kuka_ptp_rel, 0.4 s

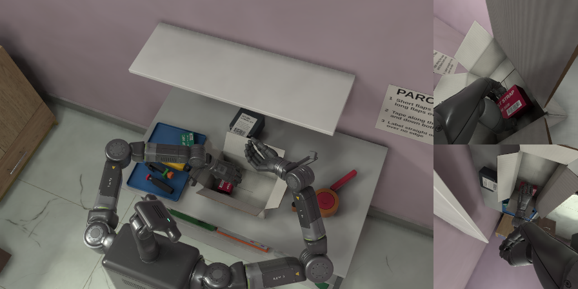R joints 86 61 -35 101 -58 67 -16, 519 -193 434, 43 84 32, 4 34 -94, 0, tips 15 41 124, 21 51 126, 4 50 125, -12 51 122, -28 53 110. L joints 102 19 -104 90 102 -39 -32, 513 -63 39, 19 -1 -98, 5 100 0, 48, tips 15 -13 124, 21 -76 126, 4 -76 125, -12 -76 122, -27 -73 109. Torso joints 181. Base. Camera -232 -532 1856, 42 28 -86, 37 -92 -11

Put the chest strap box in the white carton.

R: PTP_REL {A1 0.07, A2 -0.08, A3 -0.02, A4 -0.03, A5 -0.06, A6 0.02, A7 0.07}
L: PTP_REL {A1 0.11, A2 0.16, A3 0.01, A4 0.20, A5 0.03, A6 -0.04, A7 0.04}
L: GRIP(33.5)
